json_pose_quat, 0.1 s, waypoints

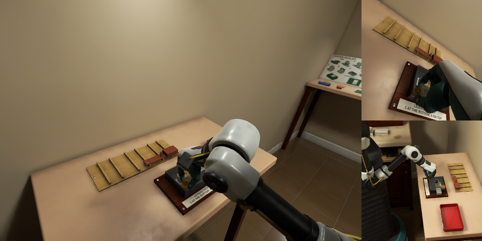R 387 -296 926, 2 1 -100, 83 -55 1, 9, tips 13 30 124, 16 63 125, 7 45 63, -10 43 56, -22 42 51. Base. Camera 276 65 1313, 33 -82 -47, -90 -42 9
{"arm": {"position": [0.387, -0.296, 0.926], "rotation": [0.000, -0.882, -0.472, -0.014], "gripper": 0.009, "thumb": [0.013, 0.030, 0.124], "index": [0.016, 0.063, 0.125], "middle": [0.007, 0.045, 0.063], "ring": [-0.010, 0.043, 0.056], "little": [-0.022, 0.042, 0.051]}, "base": [0.000, 0.000, 0.000]}

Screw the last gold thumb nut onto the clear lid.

{"arm": {"position": [0.387, -0.295, 0.926], "rotation": [0.000, -0.883, -0.469, -0.014], "gripper": 0.000, "thumb": [0.024, 0.050, 0.117], "index": [0.018, 0.045, 0.119], "little": [-0.021, 0.041, 0.051]}}
